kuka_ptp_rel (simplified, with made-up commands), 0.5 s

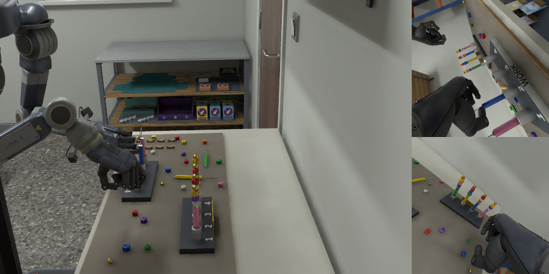R joints -91 -53 99 120 47 -79 19, 423 -318 920, 0 0 -100, 100 1 0, 14, tips 17 26 106, 17 68 108, 7 44 74, -10 40 66, -21 39 59. L joints -26 -16 -27 113 -66 -45 -19, 408 24 882, 85 44 -30, -45 89 2, 10, tips 17 -29 106, 18 -64 108, 6 -44 74, -10 -40 66, -22 -40 59. Torso joints 558. Base. Camera 631 -1271 1462, -1 92 -39, 100 0 -3

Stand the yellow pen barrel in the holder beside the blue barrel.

L: PTP_REL {A1 1.43, A2 18.99, A3 -3.41, A4 6.42, A5 24.84, A6 -28.04, A7 -22.27}
L: GRIP(10.3)
L: SET_little({little_x 0.9, little_y 0.7, little_z 0.9})
